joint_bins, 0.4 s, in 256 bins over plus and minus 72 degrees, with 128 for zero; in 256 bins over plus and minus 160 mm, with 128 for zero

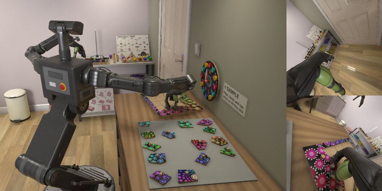R joints 75 86 -81 67 128 -92 -103, 353 -542 38, 0 1 -100, 14 99 1, 25, tips 15 27 124, 24 67 126, 6 67 126, -10 40 66, -22 40 58. L joints 88 67 -53 125 79 -99 53, 413 269 234, 0 0 -100, -100 0 0, 96, tips 15 12 123, 21 -106 124, 4 -106 125, -13 -107 122, -28 -104 102. Torso joints 365. Base. Camera -999 -1102 748, 80 45 -40, 49 -87 0

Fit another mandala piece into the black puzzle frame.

131 138 133 138 127 122 133 68 128 128 128 128 128 128 128 128 128 128 128 128 129 127 129 128 128 128 128 128 128 128 255 128 128 128 128 128 128 128 128 128 128 128 128 128 128 128 128 128 128 128
